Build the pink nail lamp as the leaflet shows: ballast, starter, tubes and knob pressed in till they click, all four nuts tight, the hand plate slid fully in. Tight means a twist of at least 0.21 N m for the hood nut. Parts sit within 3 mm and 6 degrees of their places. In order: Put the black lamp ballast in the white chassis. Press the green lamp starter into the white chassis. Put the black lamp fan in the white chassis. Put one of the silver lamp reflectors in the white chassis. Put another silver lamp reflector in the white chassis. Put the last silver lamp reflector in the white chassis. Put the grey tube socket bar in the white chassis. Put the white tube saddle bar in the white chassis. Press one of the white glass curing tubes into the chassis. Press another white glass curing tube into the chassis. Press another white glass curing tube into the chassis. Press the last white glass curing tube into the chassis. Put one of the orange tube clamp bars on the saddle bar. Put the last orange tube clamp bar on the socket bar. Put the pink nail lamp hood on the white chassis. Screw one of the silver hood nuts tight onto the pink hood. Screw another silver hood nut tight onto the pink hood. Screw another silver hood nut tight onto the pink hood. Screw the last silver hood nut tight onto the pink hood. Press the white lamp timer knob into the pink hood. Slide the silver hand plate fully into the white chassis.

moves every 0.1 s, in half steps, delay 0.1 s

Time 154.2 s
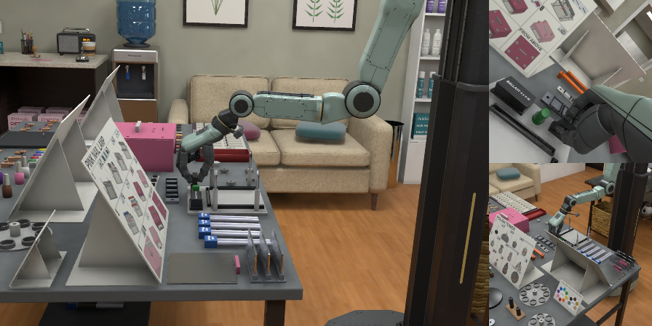C516 R465630667495599512401496490010t520541648i531570649m508569650r487552567e583567666

hold
hold
hold
hold
R502500500t501511497i499494498m500494497
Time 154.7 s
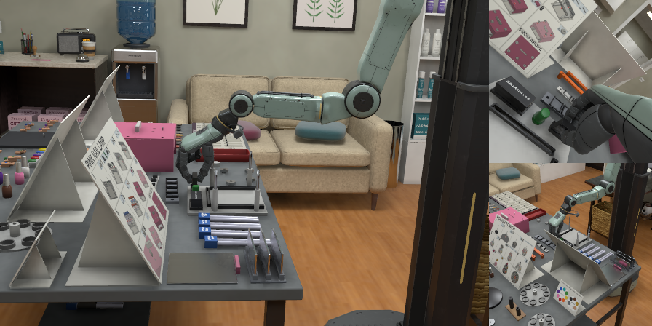C516 R464630667495599512401496490010t520541648i531570649m508569650r487552567e583567666

Rt500503499i500498499m500498499
R500500500t500499500i500501500m500501500
hold
Ri500501500m500501500
Rt500499500i500501500m500501500
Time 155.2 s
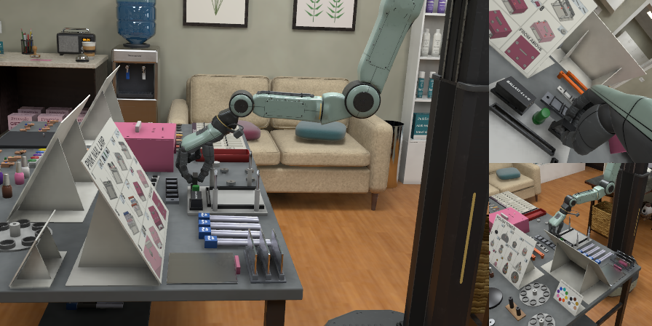C516 R465630667495599512401496490013t520539648i531571650m508571650r487552567e583567666

Rt500497500i500503500m500503500
Ri500503500m500503500
Rr500499502
R500498500t500497500i500504500m500505500r500497507
